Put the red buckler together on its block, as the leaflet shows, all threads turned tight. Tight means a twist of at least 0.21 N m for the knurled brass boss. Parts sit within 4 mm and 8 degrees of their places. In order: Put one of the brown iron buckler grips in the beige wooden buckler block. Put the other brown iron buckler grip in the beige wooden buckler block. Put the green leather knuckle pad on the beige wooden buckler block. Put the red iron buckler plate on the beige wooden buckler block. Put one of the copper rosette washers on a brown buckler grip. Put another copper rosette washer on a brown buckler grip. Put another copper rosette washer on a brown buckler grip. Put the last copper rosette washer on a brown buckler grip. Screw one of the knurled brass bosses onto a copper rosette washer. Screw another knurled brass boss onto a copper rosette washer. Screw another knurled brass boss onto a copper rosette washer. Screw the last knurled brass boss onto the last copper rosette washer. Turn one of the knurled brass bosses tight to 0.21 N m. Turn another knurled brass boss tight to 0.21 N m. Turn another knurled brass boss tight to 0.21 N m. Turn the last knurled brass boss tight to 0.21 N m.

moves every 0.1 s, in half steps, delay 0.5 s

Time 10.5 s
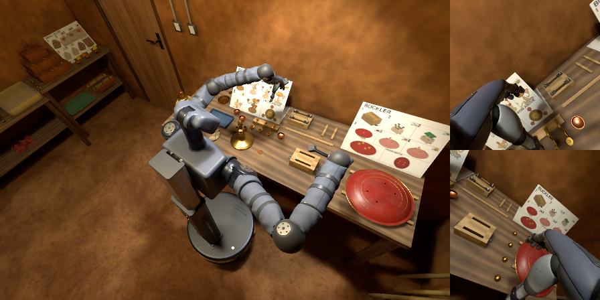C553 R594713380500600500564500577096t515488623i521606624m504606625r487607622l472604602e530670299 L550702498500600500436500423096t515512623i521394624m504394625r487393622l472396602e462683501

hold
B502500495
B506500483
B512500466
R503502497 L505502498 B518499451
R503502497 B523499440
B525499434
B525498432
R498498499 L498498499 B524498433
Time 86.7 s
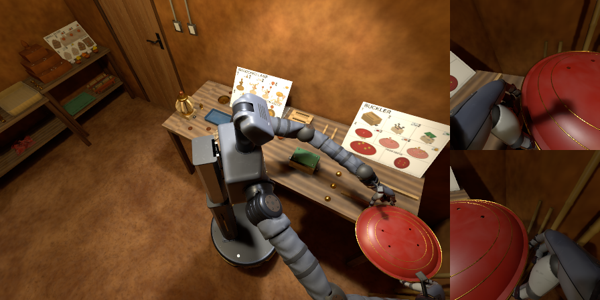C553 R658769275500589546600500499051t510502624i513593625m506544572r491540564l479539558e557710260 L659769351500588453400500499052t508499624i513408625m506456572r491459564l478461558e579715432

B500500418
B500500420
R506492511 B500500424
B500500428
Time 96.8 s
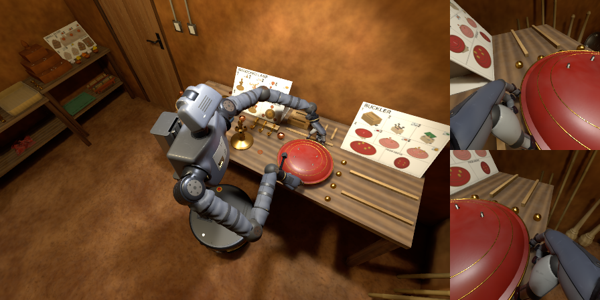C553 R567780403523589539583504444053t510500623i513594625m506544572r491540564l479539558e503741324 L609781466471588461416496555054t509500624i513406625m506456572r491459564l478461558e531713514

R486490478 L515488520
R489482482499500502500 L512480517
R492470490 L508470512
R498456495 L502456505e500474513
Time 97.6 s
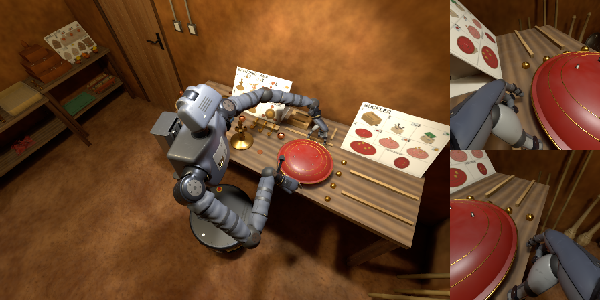C553 R563777397522589540583504445060t515495624i515598626m506544575r490540566l479539559e500740317 L614778471470587461417496555061t515505624i515402625m506456574r491460566l479461560e534714511

R500418500e525468507 L461458412520502485500
R500434500e522472506 L459464402522502481500
R500452500 L460466400522500481500
R500474500 L461468403521500483500
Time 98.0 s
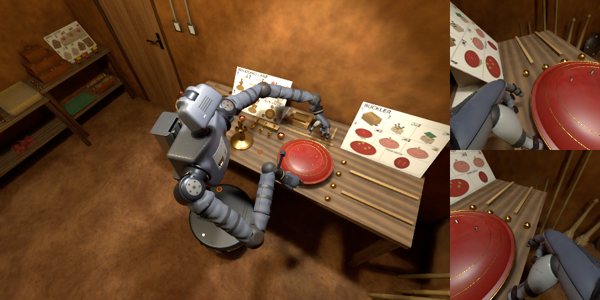C553 R563763396522589540583504445060t515495624i515598626m506544575r490540566l479539559e504736316 L613766468472589464417496555061t515505624i515402625m506456574r491460566l479461560e532708515

L462468405521500483500
R500498500 L465472413520500485500
L471476425517500488500
L477480441513500491500
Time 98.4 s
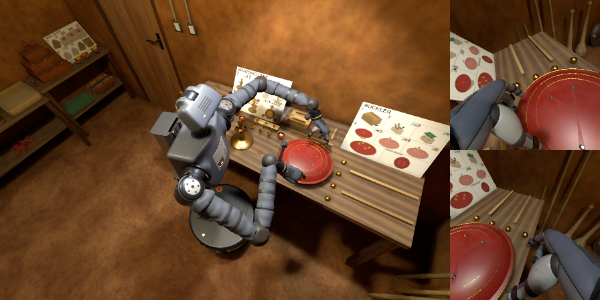C553 R562747396522589540583504445060t515495624i515598626m506544575r490540566l479539559e509729317 L605758450483596478417498555061t515505624i515402625m506456574r491460566l479461560e529700520

L482486459510500492500
L490492478
hold
hold
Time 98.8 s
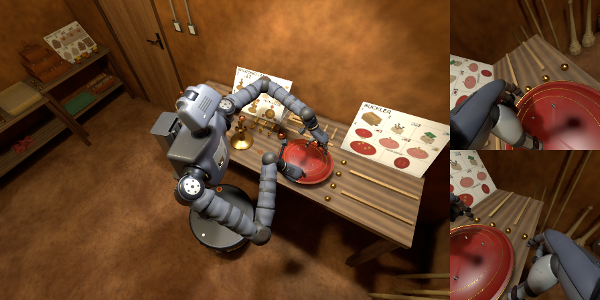C553 R562745396522589540583504445060t515495624i515598626m506544575r490540566l479539559e510727317 L598751431495600493416499555061t515505624i515402625m506456574r491460566l479461560e534699516

L500500500
hold
B500500506
B500500516
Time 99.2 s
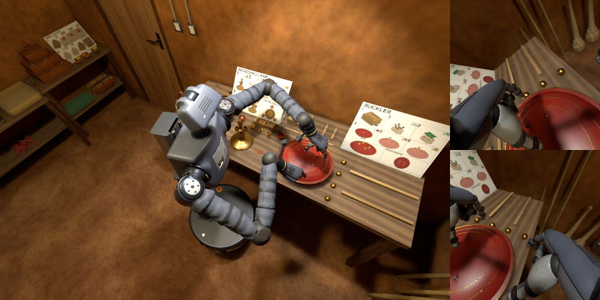C553 R562745396522589540583504445060t515495624i515598626m506544575r490540566l479539559e510727317 L595749424500600500416500555061t515505624i515402625m506456574r491460566l479461560e539700510

B500500529
R500500504 L498500504 B500500541
B500500551
L498500504 B500500559
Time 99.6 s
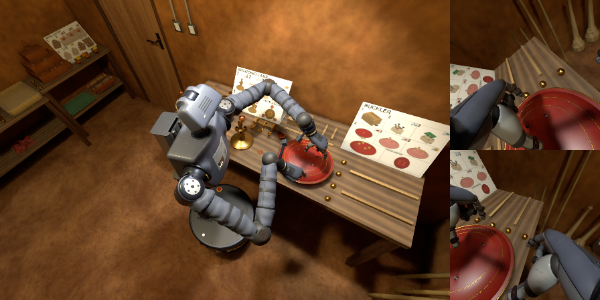C553 R562745396522589540583504445060t515495624i515598626m506544575r490540566l479539559e510727317 L595749424500600499416500555061t515505624i515402625m506456574r491460566l479461560e539700510

B500500566
L499498502 B500500572
R499500502 B500500576
B500500578
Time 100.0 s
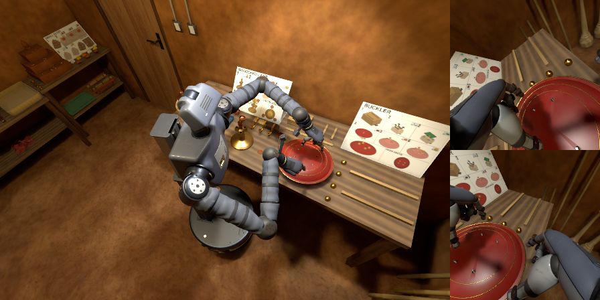C553 R563745408518589542588504453060t515495624i515598626m506544575r490540566l479539559e517727323 L592749438500600499411500547061t515505624i515402625m506456574r491460566l479461560e530700517

B500500578
B500500576
B500500573
B500500567
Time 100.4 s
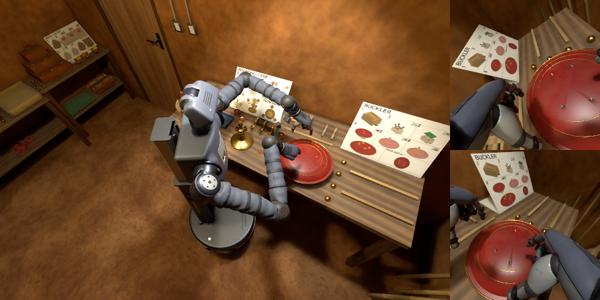C553 R561745432509589544596504472060t515495624i515598626m506544575r490540566l479539559e532727339 L583749468500600499404500528061t515505624i515402625m506456574r491460566l479461560e507700532

B500500560
B500500552
B500500542
L501500498 B500500531
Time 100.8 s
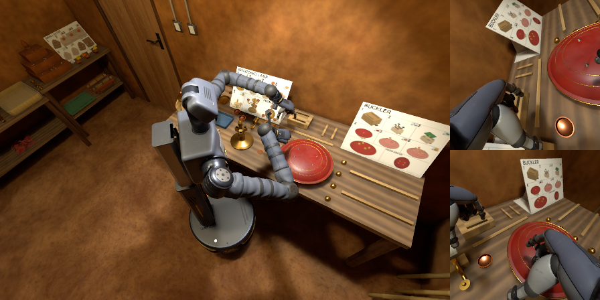C553 R552745459499589545600504495060t515495624i515598626m506544575r490540566l479539559e546727361 L565749499500600499400500505061t515505624i515402625m506456574r491460566l479461560e476699544

R502498496 L502500496 B500500519
B500500508
R502500496 L503500497
hold
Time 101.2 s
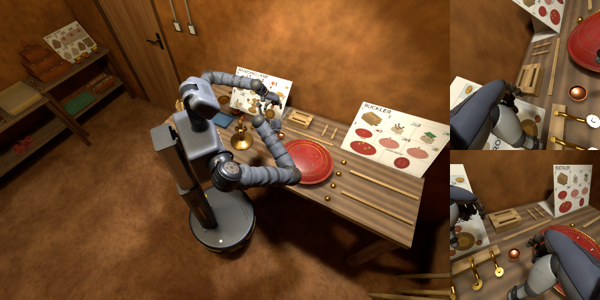C553 R541745476491589544599504512060t515495624i515598626m506544575r490540566l479539559e552727381 L547749518500600499401500487061t515505624i515402625m506456574r491460566l479461560e451699547

hold
R500500500
hold
hold
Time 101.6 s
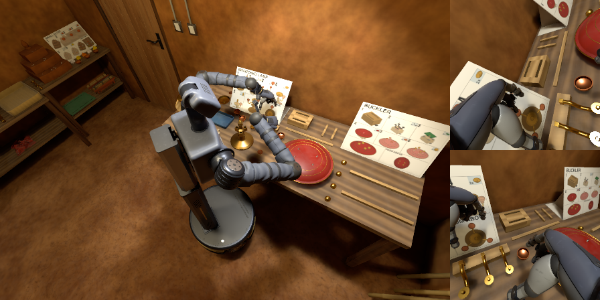C553 R538745481489589544598504517060t515495624i515598626m506544575r490540566l479539559e554727388 L542749523500600499402500483061t515505624i515402625m506456574r491460566l479461560e442700547

hold
Lt500501500i500499500
Lt500503500i500496500
Lt500505499i500494499
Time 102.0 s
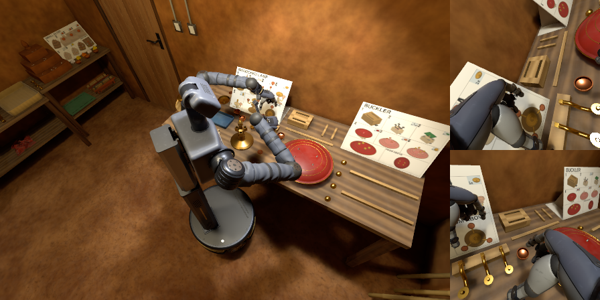C553 R538745481489589544598504517060t515495624i515598626m506544575r490540566l479539559e554727387 L542749523500600499402500483061t515505624i515402625m506456574r491460566l479461560e442700547

Lt500506499i500495499
Li500497499
hold
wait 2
L492480512t500491501i500504501
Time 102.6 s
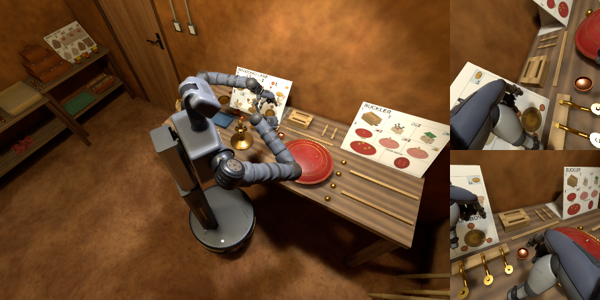C553 R538745480489589544598504517060t515495624i515598626m506544575r490540566l479539559e554727387 L542749523500600499402500483067t515509624i515396624m506456574r491460566l479461560e442700547

L483456523500498500500t500484501i500511502
L475436535500496500500t500485499i500512502
L470426541t500488494i500513496
L469416548500496500500t500488486i500511491
L468412549500496500500t501490485i501511485
L466410550500496500500t500496491i501509486
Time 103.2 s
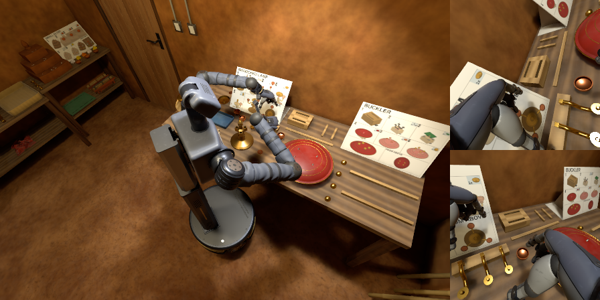C553 R538745480489589544598504517060t515495624i515598626m506544575r490540566l479539559e554727387 L542748524500600499402500483069t515510623i515395624m506456574r491460566l479461560e442699547

L463410551500496500500t500497495i500504493
L461416557499496502500t500498499i500501500
L457428564499496502500t500491497i500506500m500500498r499499498l500500498
L450454576502496501500t500498500i500503499m500500499r499500499l500500499
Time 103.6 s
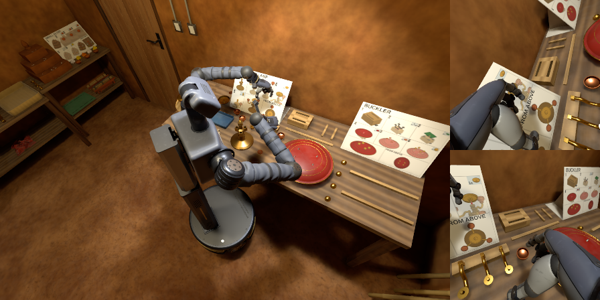C553 R538745481489589544598504517060t515495624i515598626m506544575r490540566l479539559e554727387 L536732532500600499402500480041t515490618i515414622m506456574r491460566l479461560e434693548

L443478586502496501500t500493499i501508495m500500497r500499498l500500498
L439494591500494500500t500504500i500497498m500500501r500500501l500500501
L439500591
L439500591500496500500
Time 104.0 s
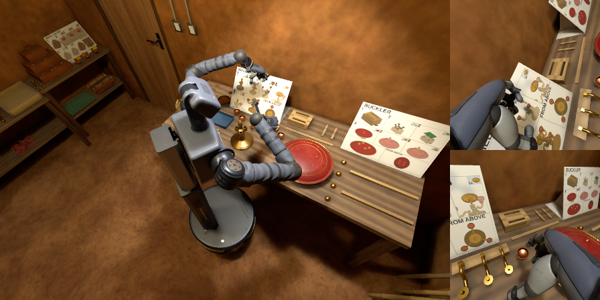C553 R538745480489589544598504517060t515495624i515598626m506544575r490540566l479539559e554727387 L528713544501600499403500477030t516484608i516421610m506456574r491460566l479461560e428689548

L439498591502496501500
L439500591502496501500
L439500589500496500500
L439500591500494500500
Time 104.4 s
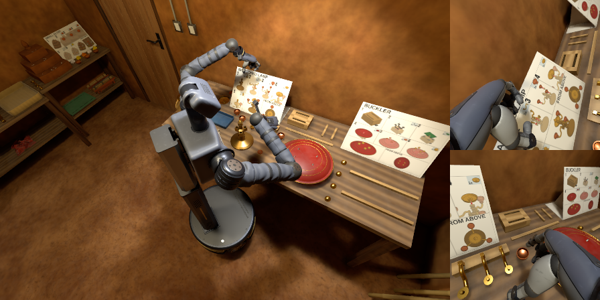C553 R538745480489589544598504517060t515495624i515598626m506544575r490540566l479539559e554727387 L516706562500600499404500474022t516479607i517428607m506456572r490460565l479461558e419687547

Re499500502 L439500591e500492500
L439500589502496501500
L439500589502494501500
L441508590
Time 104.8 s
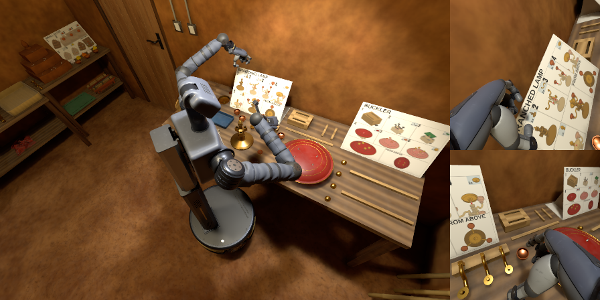C553 R538745480489589544598504517060t515495624i515598626m506544575r490540566l479539559e554727387 L503706582500600500404500471029t516483607i516423607m506456574r490460566l478461559e412687545

L444520584502496501500
L462554558502494501500
L480588528502494501500
L491604509502494501500
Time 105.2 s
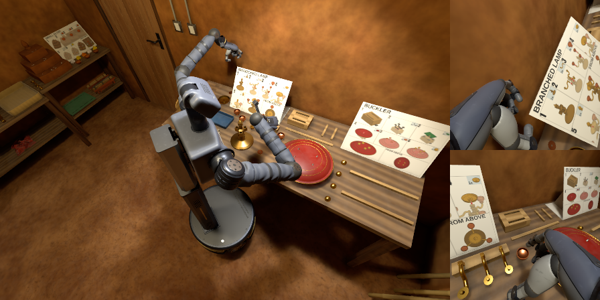C553 R538745481489589544598504517060t515495624i515598626m506544575r490540566l479539559e554727387 L489706601501600499405500468029t516483607i516423607m506456574r490460566l478461559e412686545

L497608501
L500610500500496500500
L503610499500496500500
L503608499500494500500
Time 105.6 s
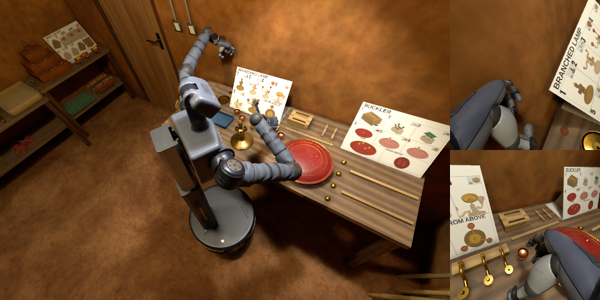C553 R538745481489589544598504517060t515495624i515598626m506544575r490540566l479539559e554727387 L478712618501600499406500465029t516483607i516423607m506456574r490460566l478461559e418686547

L501608498
L498608499501496498500e514520504
L500606500503496499500
L500594500502496501500
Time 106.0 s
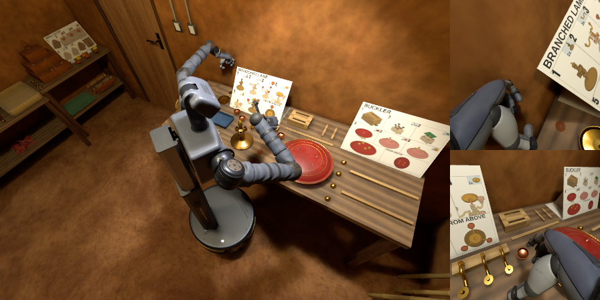C553 R538745480489589544598504517060t515495624i515598626m506544575r490540566l479539559e554727387 L477736619500600500408500462029t516483607i516423607m506456574r490460566l478461559e413691546

L501584498500496500500
L500566500
L500550500502498501500
L500526500
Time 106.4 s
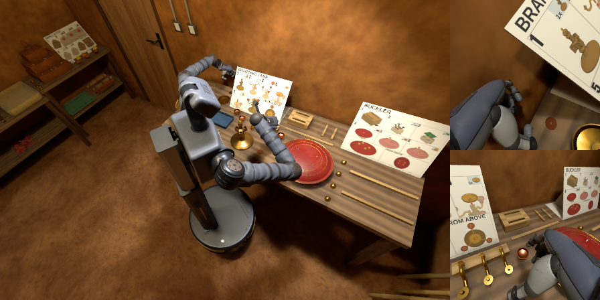C553 R538745480489589544598504517060t515495624i515598626m506544575r490540566l479539559e554727387 L477759619500600499409500459029t516483607i516423607m506456574r490460566l478461559e415696546

hold
hold
hold
hold
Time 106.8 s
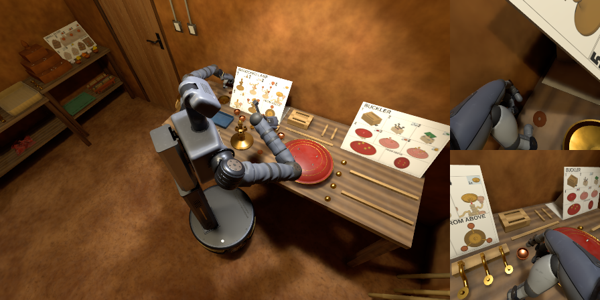C553 R538745481489589544598504517060t515495624i515598626m506544575r490540566l479539559e554727387 L477778619500600500410500456029t516483607i516423607m506456574r490460566l478461559e420703546

hold
L500504500
L498508499
L501512498
L500512500
L500512500
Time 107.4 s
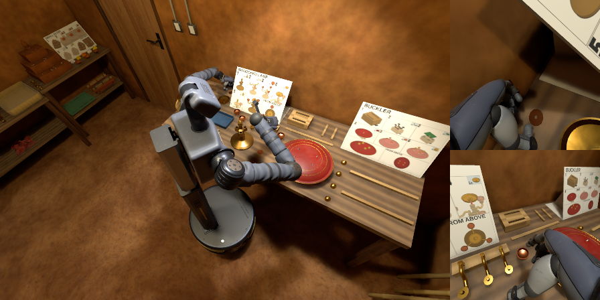C553 R538745481489589544598504517060t515495624i515598626m506544575r490540566l479539559e554727387 L477781619500600500410500456029t516483607i516423607m506456574r490460566l478461559e421705546

L500510500
L501510498
L500510500
L500512500
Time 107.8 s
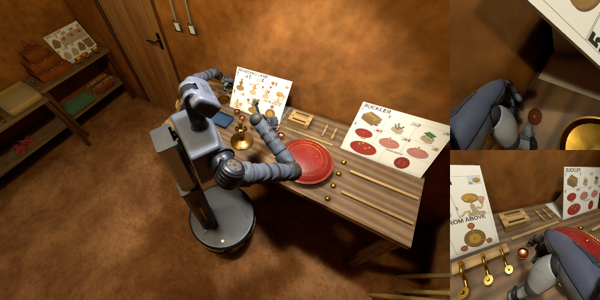C553 R538745481489589544598504517060t515495624i515598626m506544575r490540566l479539559e554727387 L477783619500600500410500456029t516483607i516423607m506456574r490460566l478461559e421706545

L500512500
L500512500
L500510500
L500510500
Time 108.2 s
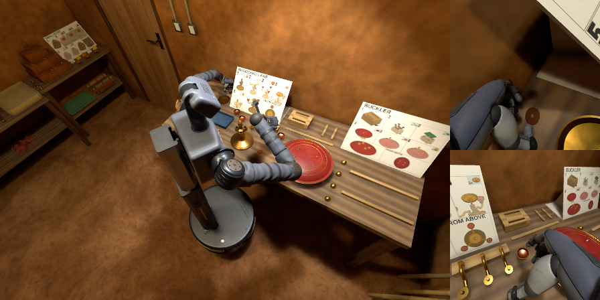C553 R538745481489589544598504517060t515495624i515598626m506544575r490540566l479539559e554727387 L477785619500600500410500456029t516483607i516423607m506456574r490460566l478461559e423707545

L501510498
L501512498
L500512500
L498512499
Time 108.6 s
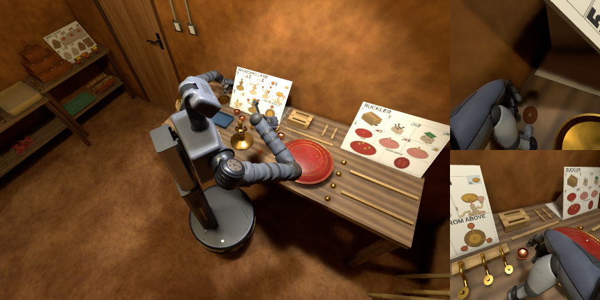C553 R538745481489589544598504517060t515495624i515598626m506544575r490540566l479539559e554727387 L477788620500600500410500456029t516483607i516423607m506456574r490460566l478461559e424709545

L498508499
L500504500
L500504500498500499500
hold
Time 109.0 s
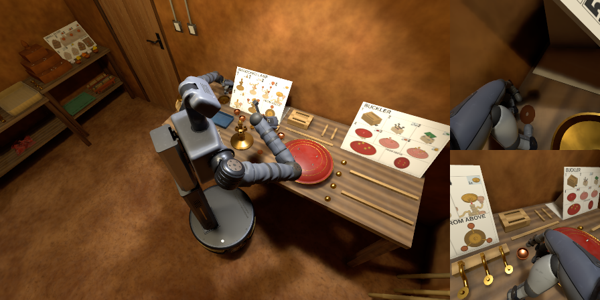C553 R538745481489589544598504517060t515495624i515598626m506544575r490540566l479539559e554727387 L477791619500600500410500456029t516483607i516423607m506456574r490460566l478461559e426711545

L500504500500500500500
hold
hold
Lt501495500i500505501
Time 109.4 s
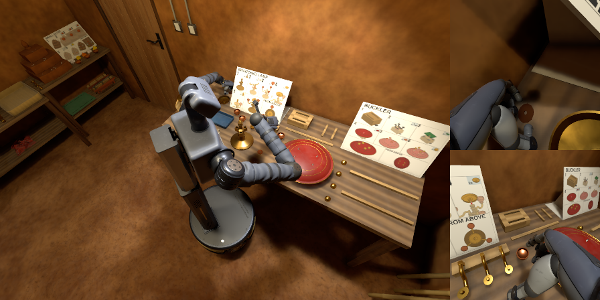C553 R538745480489589544598504517060t515495624i515598626m506544575r490540566l479539559e554727387 L477792619500600500410500456029t516483607i516423607m506456574r490460566l478461559e427712544

hold
hold
Lt501497500i501505500
Lt500498500i500505500
Li501505500
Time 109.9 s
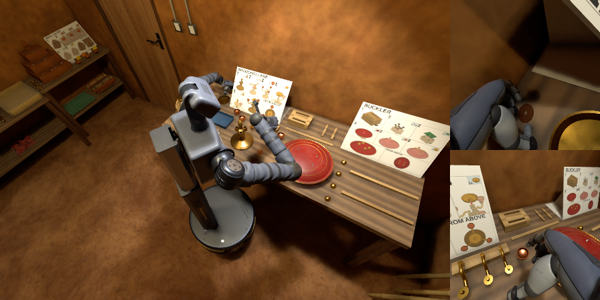C553 R538745480489589544598504517060t515495624i515598626m506544575r490540566l479539559e554727387 L477792619500600500410500456029t516483607i516423607m506456574r490460566l478461559e427712544

Lt500499500i501505501
Lt500497500i500505501
Lt500500499i500501500
Lt500497498i500502498m500500498r500500498l501500498
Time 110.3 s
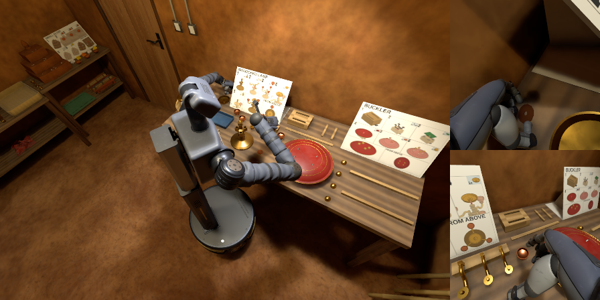C553 R538745480489589544598504517060t515495624i515598626m506544575r490540566l479539559e554727387 L477792619500600500410500456022t517478607i517427608m506456574r490460566l478461559e427712544

Lt500496498m500500497r500500497
Lt500495499i500504499m500500497l501500497
Lt500496499i501505499m500500497r500500497
Lt500497499m500500497r500500497l500500498
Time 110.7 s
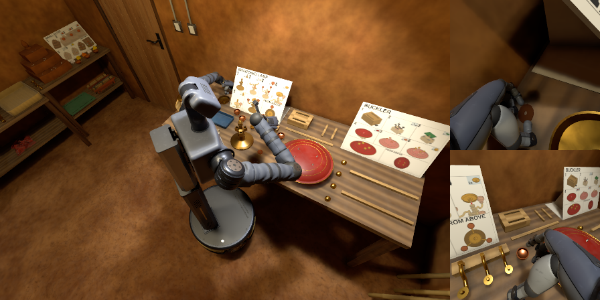C553 R538745480489589544598504517060t515495624i515598626m506544575r490540566l479539559e554727387 L477792619500600500410500456018t517478607i517432608m506456574r490460566l478461559e427712544

Lm500500497l500500498
R500492500 L500502500m500500497r500500497l500499498
R500470500 L500494500
R499446502e512466517 L502486501m500500497r500499498l500499498
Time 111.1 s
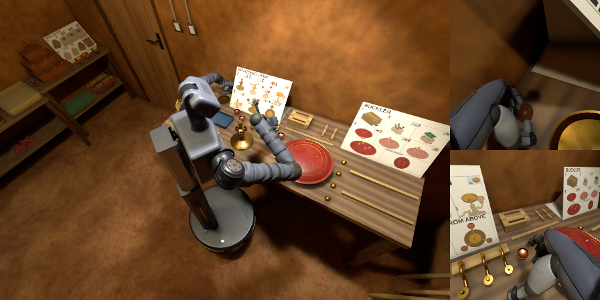C553 R538745480489589544598504517060t515495624i515598626m506544575r490540566l479539559e554727387 L477792619500600500410500456018t517476606i517431607m506456571r490460564l479461557e427712544

R499424502e528428520 L502478501
R500412500e536398517 L500470500
R501414498e533392511 L498454499r500499499l500499499
R501422498e521402507 L501440498
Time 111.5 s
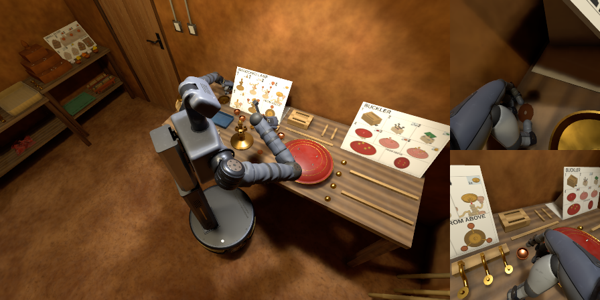C553 R538744480489589544598504517060t515495624i515598626m506544575r490540566l479539559e554727387 L477792619500600500410500456018t517477607i517431607m506456568r490460561l479460555e427712544

R501436498e514418502 L498424499
R501454498e510438498 L500410500
R501478498e502468501 L501400498
R500492500e499490502 L501392498
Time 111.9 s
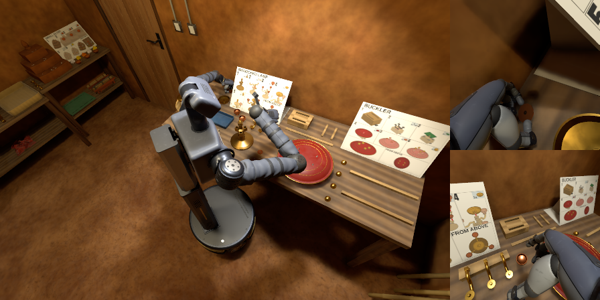C553 R538729481489589544598504517060t515495624i515598626m506544575r490540566l479539559e559713391 L477788620500600500410500456018t517477607i517431608m506456565r490459559l478460553e424709545

L500392500
L499394497
L500392496
L497402483
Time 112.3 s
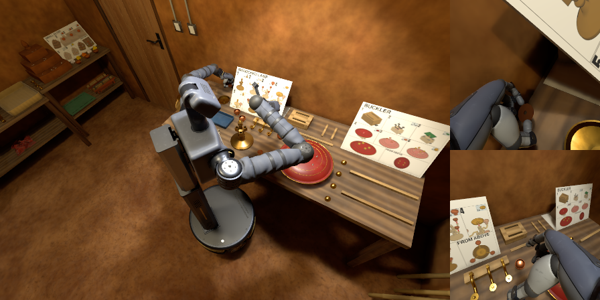C553 R538716480489589544598504517060t515495624i515598626m506544575r490540566l479539559e563695392 L477772620500600500410500456018t517477607i517431608m506456565r490458558l478459552e417701546

L492430450
L485458418
L482480399e410474461
L481494392e419478456
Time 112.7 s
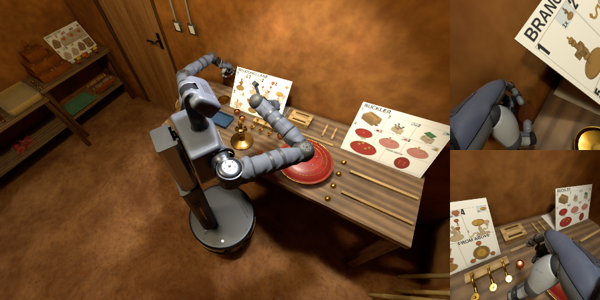C553 R538715480489589544598504517060t515495624i515598626m506544575r490540566l479539559e563694392 L477749619500600500410500456018t517477607i517431608m506456565r490458558l478459552e412693545

L484502391
R500500500 L483504393
L483502393
L481500392
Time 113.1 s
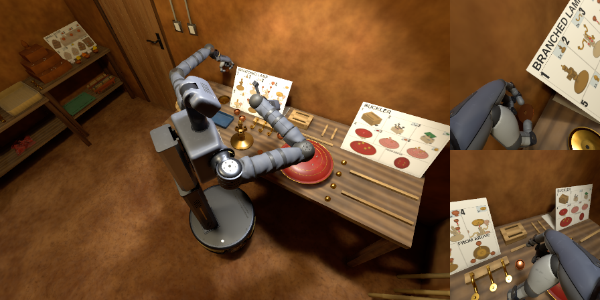C553 R538715481489589544598504517060t515495624i515598626m506544575r490540566l479539559e563694392 L476733610500600500410500455018t517477607i517431608m506456565r490458558l478459552e401687541

L481500392e452482451
L484502396
L485502407
L488502422
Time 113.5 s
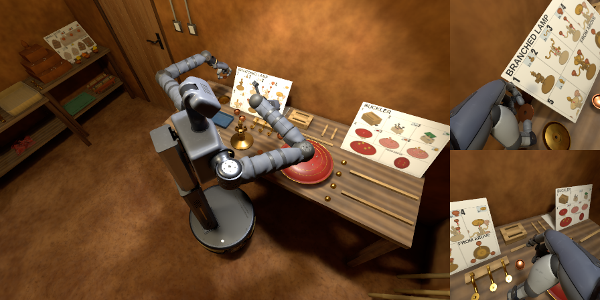C553 R538715481489589544598504517060t515495624i515598626m506544575r490540566l479539559e563694392 L472732587500600501410500455018t517477607i517431608m506456565r490458558l478459552e385682531

L491500439
L493500457
L497500479
hold
